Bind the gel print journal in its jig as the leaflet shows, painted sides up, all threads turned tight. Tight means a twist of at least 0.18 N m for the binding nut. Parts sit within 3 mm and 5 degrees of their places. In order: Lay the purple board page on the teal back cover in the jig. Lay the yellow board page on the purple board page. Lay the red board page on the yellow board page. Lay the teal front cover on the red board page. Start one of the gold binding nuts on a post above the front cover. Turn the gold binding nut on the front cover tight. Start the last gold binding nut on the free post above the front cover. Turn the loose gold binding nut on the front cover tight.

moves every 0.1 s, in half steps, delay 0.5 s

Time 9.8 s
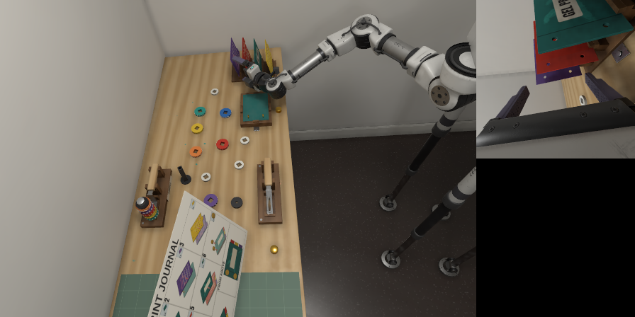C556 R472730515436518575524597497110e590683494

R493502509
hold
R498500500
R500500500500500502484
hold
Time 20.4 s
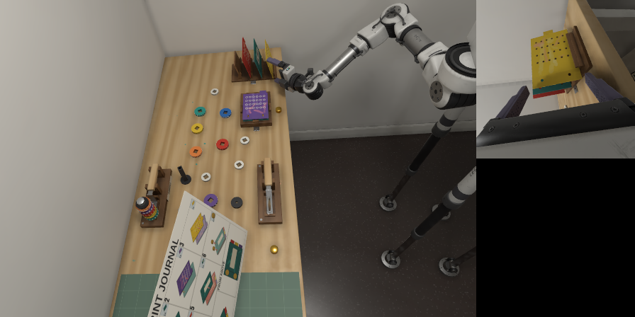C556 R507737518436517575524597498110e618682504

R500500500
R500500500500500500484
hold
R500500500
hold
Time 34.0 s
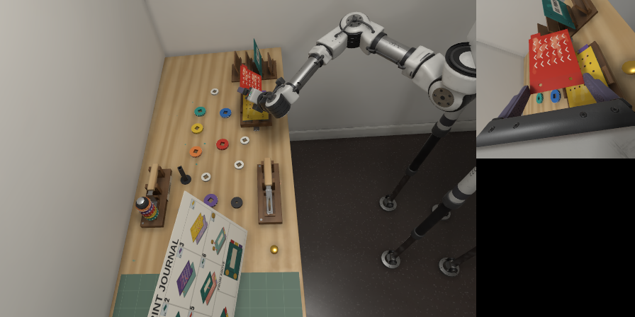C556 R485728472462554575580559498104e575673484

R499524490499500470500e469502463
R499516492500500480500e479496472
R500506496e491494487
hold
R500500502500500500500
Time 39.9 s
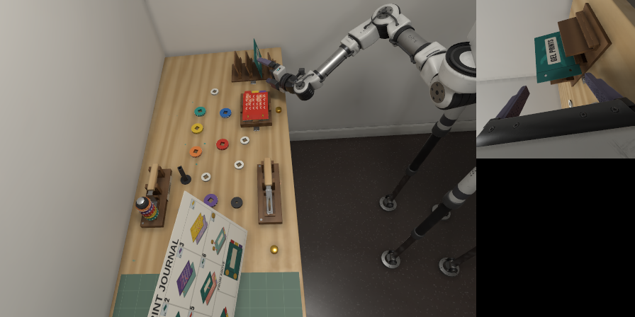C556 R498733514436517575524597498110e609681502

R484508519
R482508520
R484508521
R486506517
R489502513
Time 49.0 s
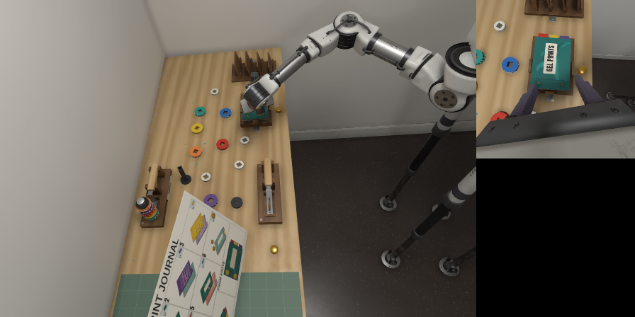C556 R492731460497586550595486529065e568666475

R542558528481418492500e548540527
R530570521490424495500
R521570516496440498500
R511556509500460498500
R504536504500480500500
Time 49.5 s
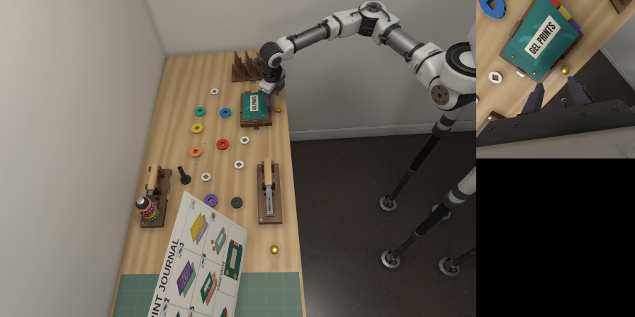C556 R505731467498600509560494580047e591671494

R502518500500492500500
hold
hold
hold
R496504504
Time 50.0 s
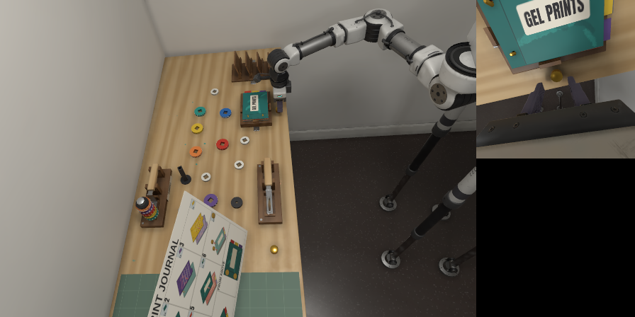C556 R513748473500600500502500600047e599681499

R491508505
R491516505
R494522503
R496522502
R498514500
R500506500
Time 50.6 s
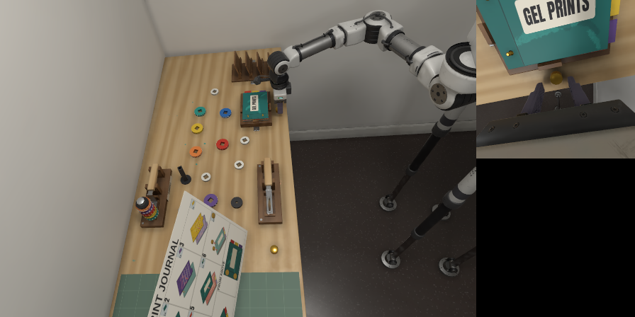C556 R512749473500600500501500600047e599682499

R500502500
R500500500500500500464
R500500500
hold
hold
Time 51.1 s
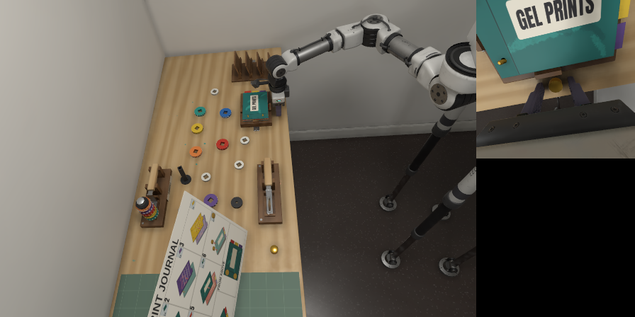C556 R511754474500600500501500600047e598685498

hold
hold
hold
hold
R500492500e498490500
R500480500e502480502
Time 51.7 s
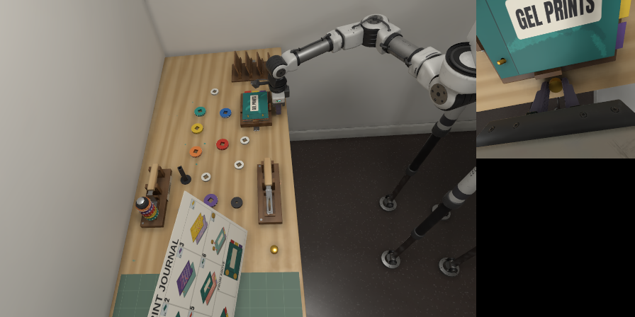C556 R511754474500600500501500600025e598685498

R496458496
R493436491500498500500
R484418482500494500500
R474416473500492500500e469456485
R462440460500490498500
R456474454500490498500
R458510458500490500500
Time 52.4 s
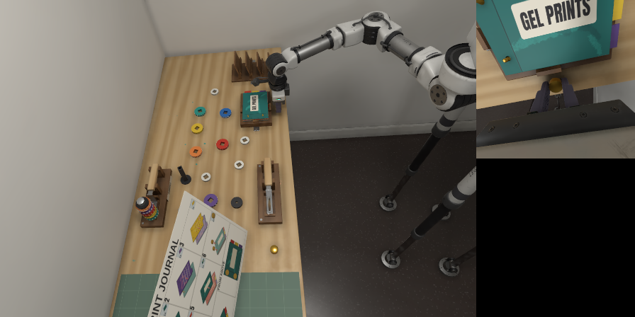C556 R511750474500600500501500600024e598682498

R467534467
R482534480500496502500
R493522491
R498512498
R500504500
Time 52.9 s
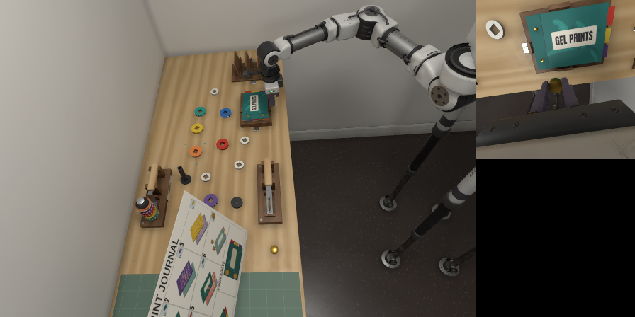C556 R504733467500600500494500600024e589674493

hold
hold
R498500500
R496502502e496492498
R492502501
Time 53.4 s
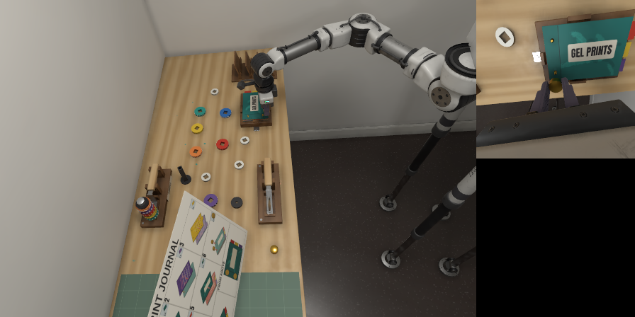C556 R498740460500600500490500599024e584678490

R490502501
R490504501
R490502501
R492502501
R492504501
R492506499500500498500
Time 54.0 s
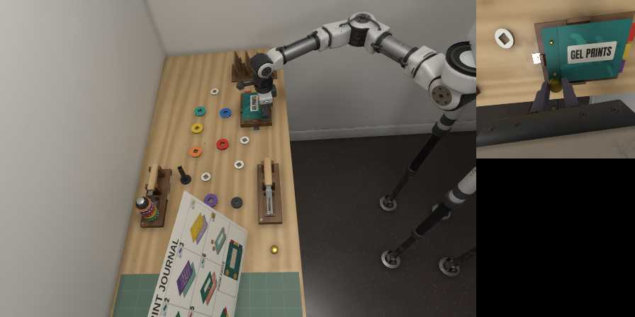C556 R498740461500600500490500599024e583677490

R496508500
R498510500500500500500
R500510500
R500510500
R500510500
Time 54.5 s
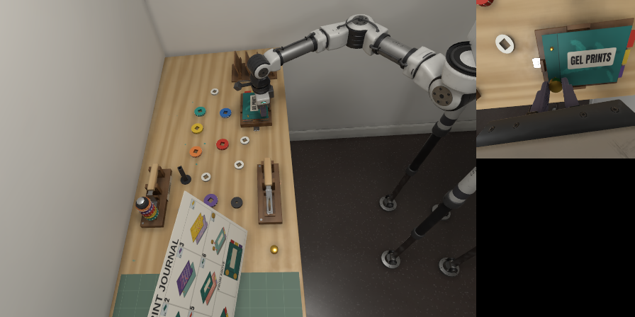C556 R495741461500600500490500599024e581678489

R500506502
hold
hold
R500502502500548500500
R500504502502598502500
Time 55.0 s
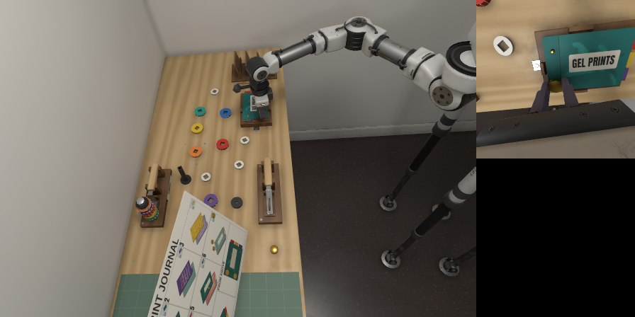C556 R494743461500600500490500599024e580680488

R500504502502618502500
R500504502502620502500
R500504502504620500500e500484500
R500504502504620500500
R500504502504620500500e502494500
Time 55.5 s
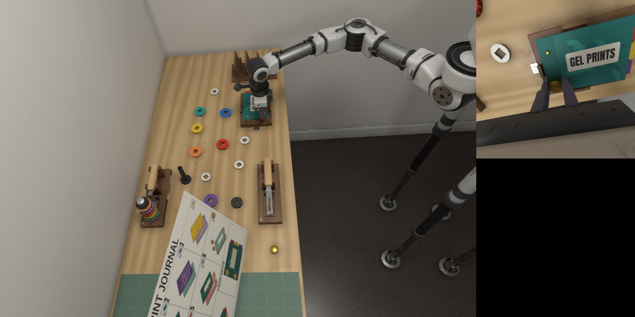C556 R495744461501600500513500599024e581680488

R500504500502620500500e502500500
R500504500502620502500
R500504500504620502500e500500500
R500504500504620500500
R500504500502620502500e498500500
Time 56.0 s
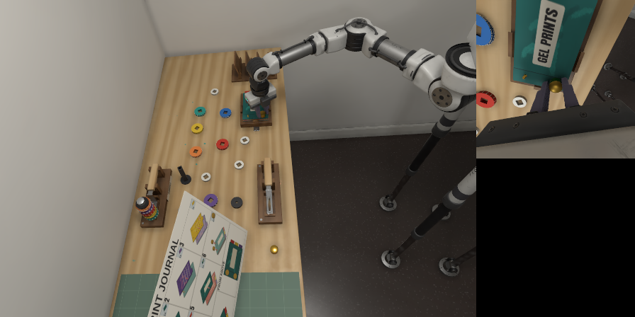C556 R495744461500600500594500534024e581680488

R500504500502620502500
R500504500504620502500
R500504500504620502500e498498500
R498502500504620502500
R498502500504620502500e500496500
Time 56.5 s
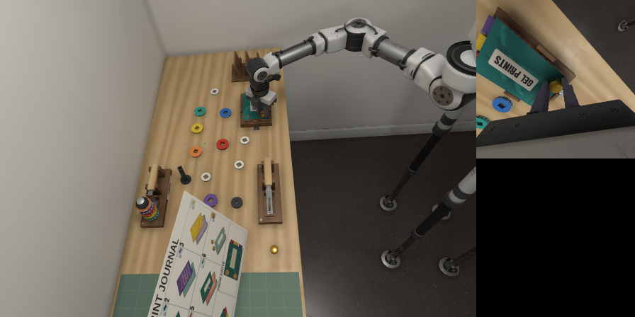C556 R495744461501600500573499432024e581681488

R498502500504620502500
R498502500504620502500e500496500
R498502500504620500500
R498502500504620500500e498502498
R498502502504620500500e498502498
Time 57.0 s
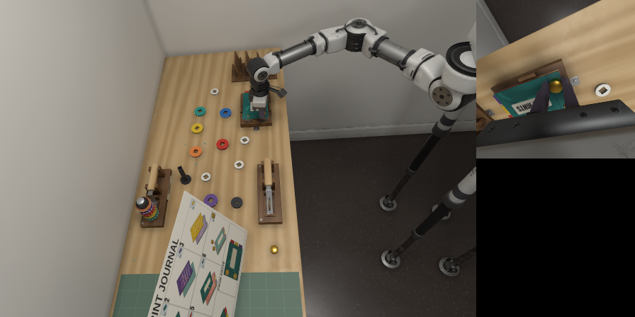C556 R495744461501600499472499404024e581681488

R498502502502618502500e500498500
R498502502502618502500
R498502502502620502500e500502500
R498502502504612502500
R498502502504570502500
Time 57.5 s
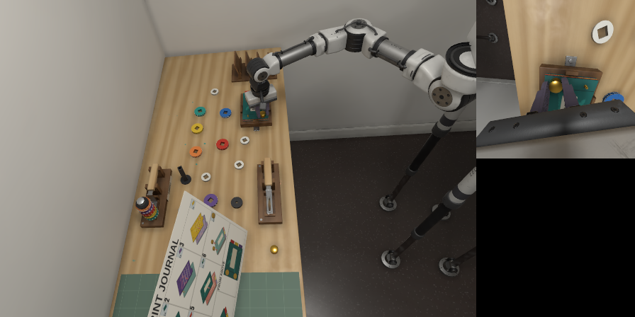C556 R495744460500600500402500482024e581681488

R500502502502526502500
hold
hold
R500502500502500500511
hold
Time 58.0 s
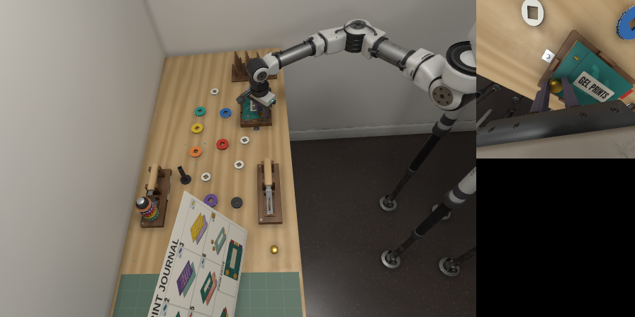C556 R495745461501600500434501575024e581682488

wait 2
R500500500500492500500
R500500500498450500500e498494500
R500500500498406498500
R500498502498384498500e500496500
R500498500498378498500
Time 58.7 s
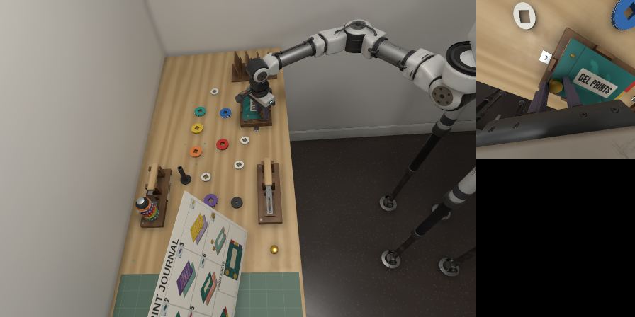C556 R495745461501600500438500578030e581682488

R500498500498378500500e502492502
R500500500496378498500
R500500500498378498500e500496500
R500498500498378498500
R500498500498378498500e502500500
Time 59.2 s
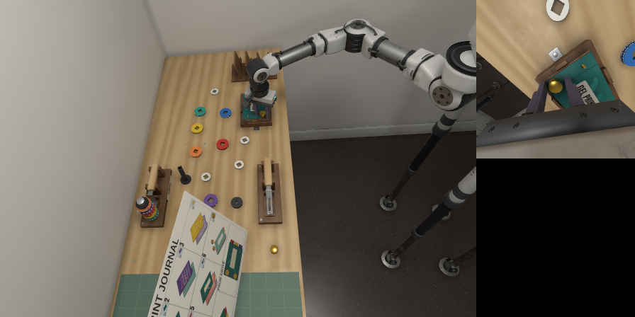C556 R495745461501600500405501532035e581681488

R500500500498378498500
R500502500498378498500e500496500
R500504500496378498500
R500498500496378498500e500498500
R500498500498378498500
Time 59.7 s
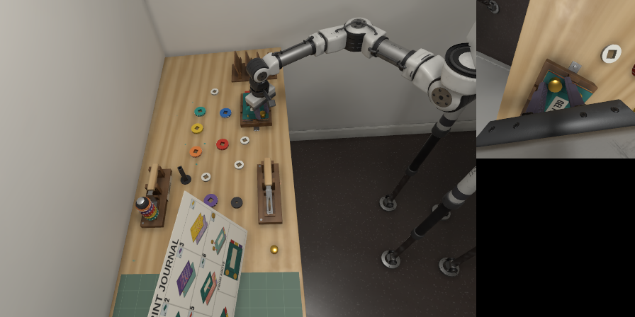C556 R495744461500600500431500428035e581681488

R500500500498378500500e498492500
R500502500498380500500
R500498502498380498500
R500500500498378498500e502500500
R500500500498378498500
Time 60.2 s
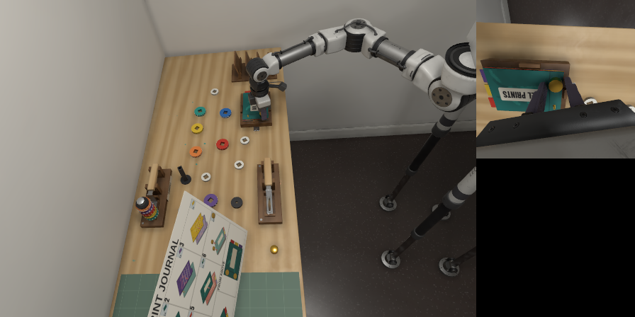C556 R495745461501600499535499406035e581681488

R500500500498378500500e498498500
R500502500498378500500
R500500500498378498500e500494500
R500500500498378498500
R500498500498386498475e500496500
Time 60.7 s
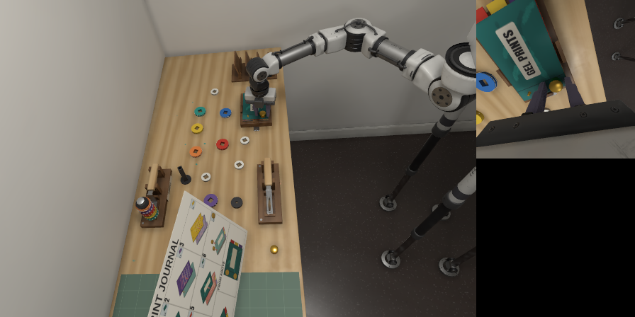C556 R495744461501600500598499479035e581681488

R502500500498428500500
hold
R500500500500496500500
hold
hold
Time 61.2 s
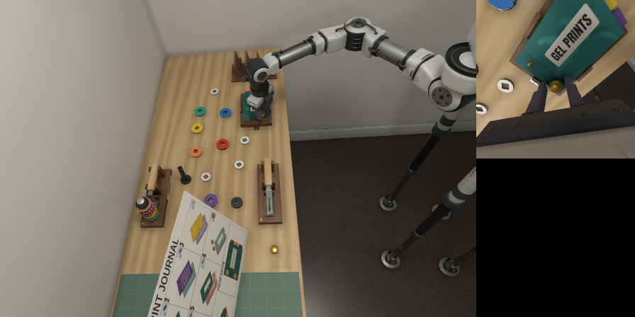C556 R495744461500600500552500586035e581680488

R500500500500508500500
R500502500502550500500
R500502500502596500500e496502498
R500502500502618502500
R500502500502622502500e498496500
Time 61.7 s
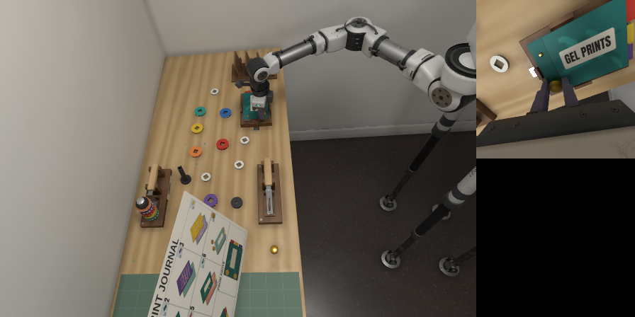C556 R495744461500600500522500598025e581680488

R500502500502622500500
R500500500504622500500e496500498
R500500500504622500500e496500498
R498502500502622502500e500496500
R498500500502622502500
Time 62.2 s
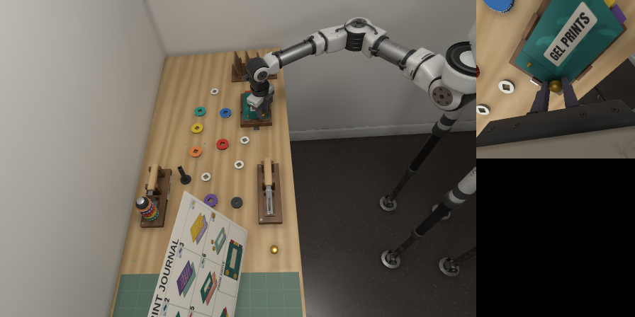C556 R495744461500600499572500570025e581681488

R500500500502622502500
R500500500504622502500
R498500502504622502500e500494500
R498502502504622502500
R498502502504622502500e500496500
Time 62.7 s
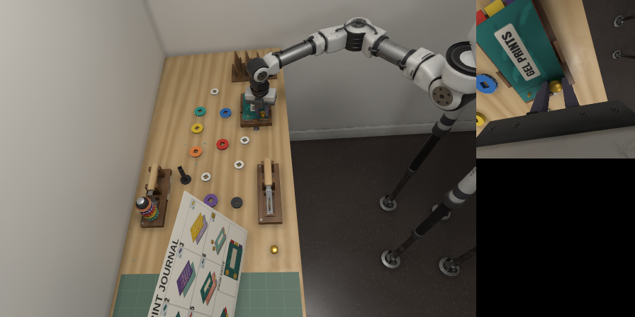C556 R495744461501600500594499466025e581680488

R498502502504622502500
R498502502504622502500e500500500
R498502502504622502500
R500502502504622500500e500494500
R500502504504622500500
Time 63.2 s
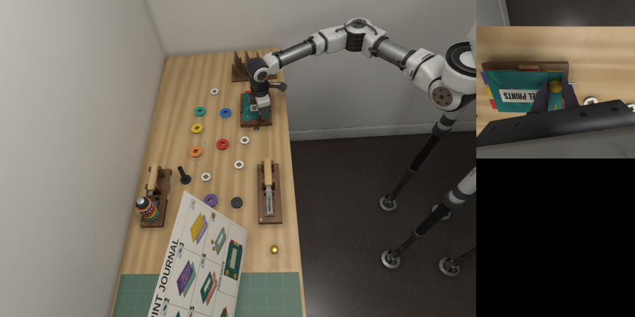C556 R495744461501600499510499400025e581681488

R500502504504622500500
R500502504504622500500e496500498
R500500502504622500500
R500502502504622502500e500498500
R500502502502614502500
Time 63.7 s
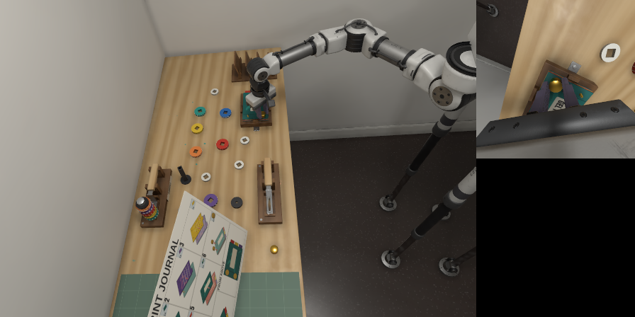C556 R495744460500600499415500448025e581681488

R500500502502572500500
R500502502502528500500
hold
hold
R500500502502498500510
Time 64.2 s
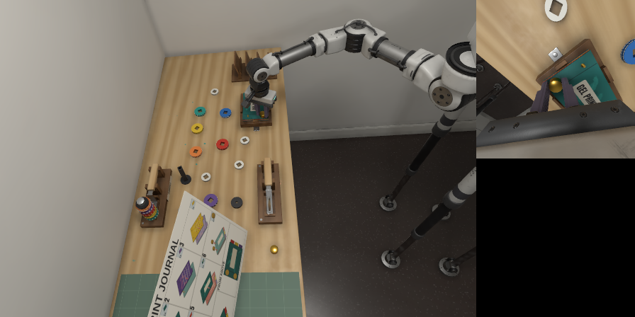C556 R495745461501600500416501554025e581682488

hold
hold
hold
hold
hold
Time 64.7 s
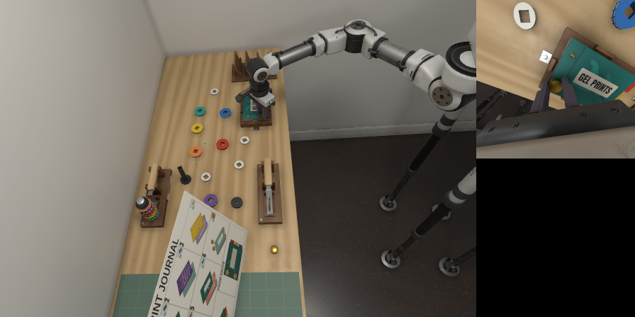C556 R495745461501600499438501578025e581682488

R500500500500492500500
R500500500498450500500e504492502
R500500500498406500500
R500500500498384498500e500494500
R498500498498378498500
R498500500498378498500e502496500
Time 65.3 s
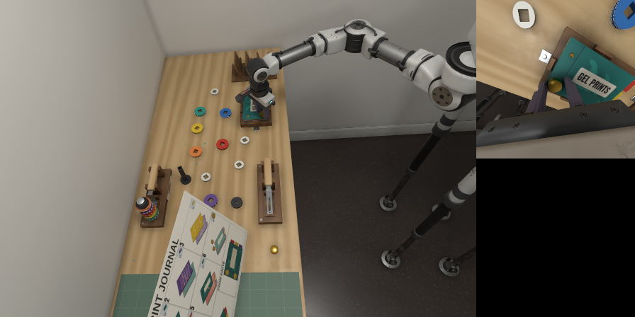C556 R495745461501600500438500578035e581682488

R500500500496378498500
R500500500498378498500e500496500
R500502500498378498500
R500500500498378498500e500496500
R500500500496378498500
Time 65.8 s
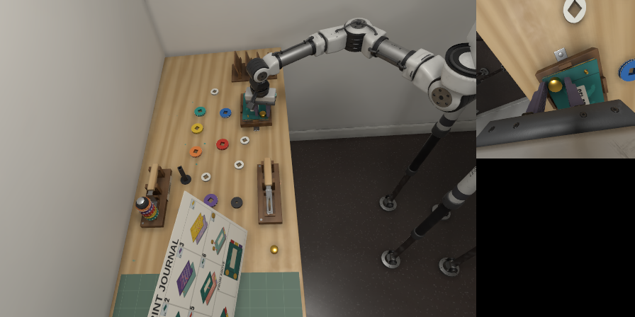C556 R495745461501600500400500510035e581681488

R500498500498378498500e502500500
R500500500498380498500
R500500500498380500500
R500504500496378498500e500498500
R500500502498378498500
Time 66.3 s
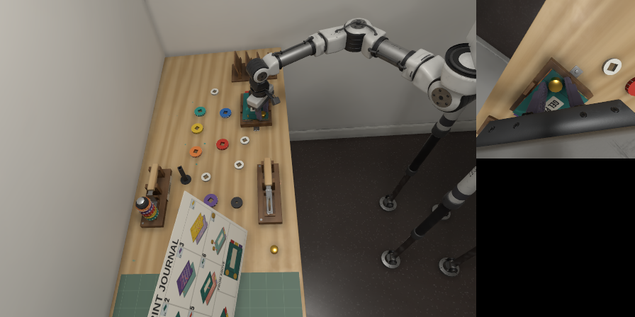C556 R495745461501600500448500414035e581681488

R500498500498378498500e500492500
R500500498498378498500
R500500500498378500500e498500500
R500500500498378500500
R500500502498378498500e500494500
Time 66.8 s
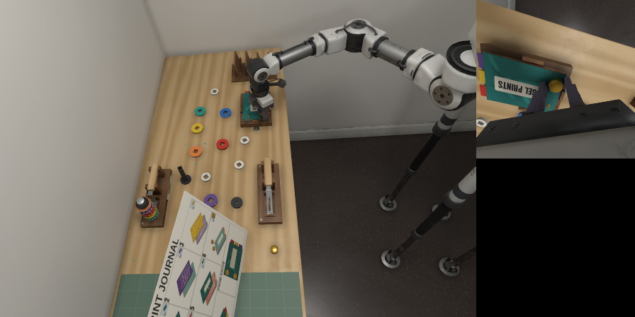C556 R495745461501600500555499416035e581681488

R500500500498378498500
R500498500498378498500e500496500
R502498500498378498500
R500500500498386498476e502500500
R500502500498428500500
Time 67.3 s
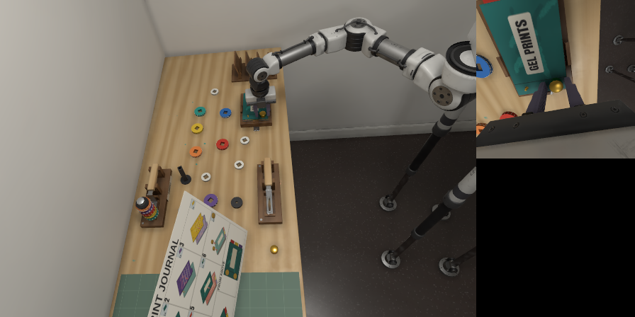C556 R495745461500600500599500513035e581681488

hold
R500500500500496500500
R500500500500508500500
R500500500500550500500e500496500
R500500500502596500500
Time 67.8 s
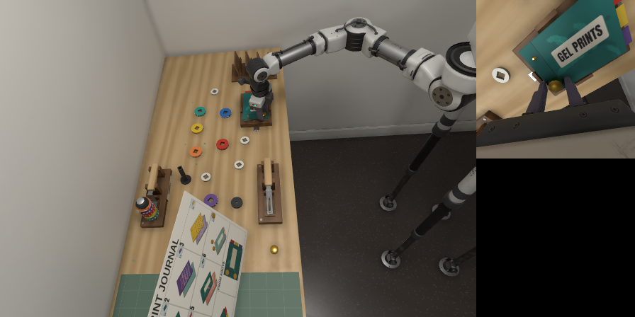C556 R495745461501600500533500594035e581680488

R500500500502618502500e498498500
R500500500504622502500
R500500500504622502500e500502500
R500500500502622500500e496502498
R500500500502622500500e496500498
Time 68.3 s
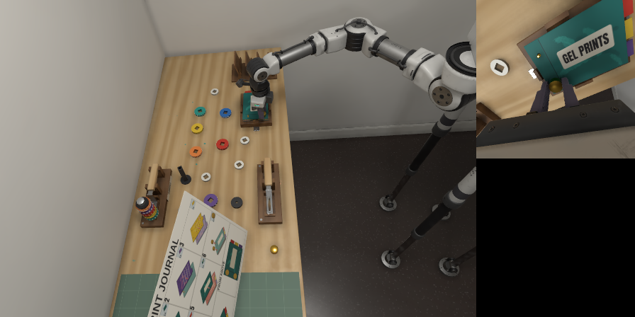C556 R495745461500600500536500593025e581680488

R500500500502622502500e498500500
R500500500502622502500
R500500500504622502500e500500500
R498500500504622502500e500492500
R498500502504622502500
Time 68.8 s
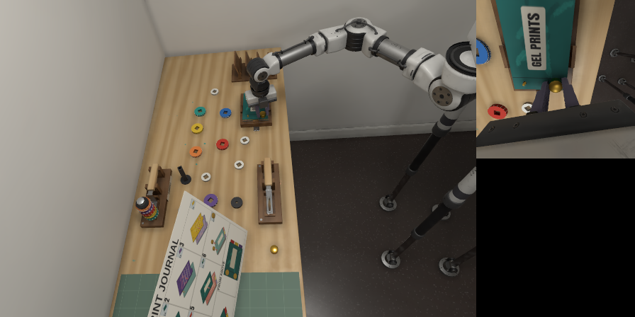C556 R495745461500600500600500510025e581680488

R498500502502622502500
R498500502504622502500e500500500
R498500502504622502500
R498502502504622502500e500498500
R498502504504622502500
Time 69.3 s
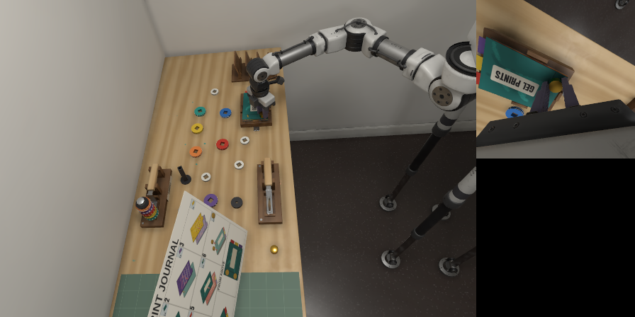C556 R495745461501600500552499415025e581680488

R500502504504622500500e500494500
R500502504504622500500
R500502504504622500500
R500502504504622500500e496500498
R500502504504622500500
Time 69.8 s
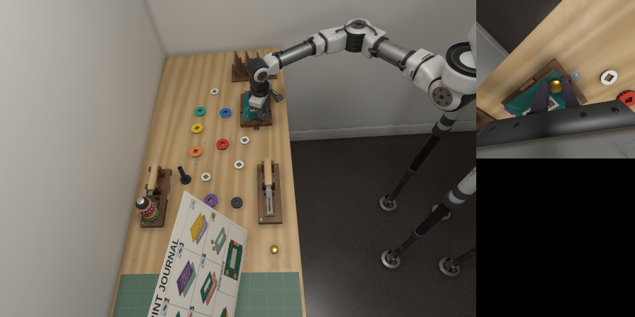C556 R495745460501600499446499416025e581681488

R500502504504622500500e498498500
R500502504504614502500
R500500504502574500500
R500500504502528500500
hold
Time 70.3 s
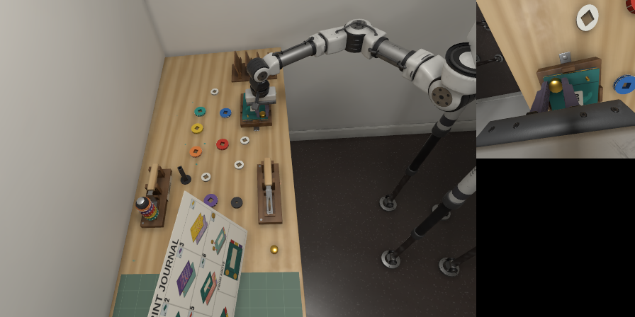C556 R495745460500600499400500501025e581682488

R500500502
R500500502502500500510
hold
hold
hold
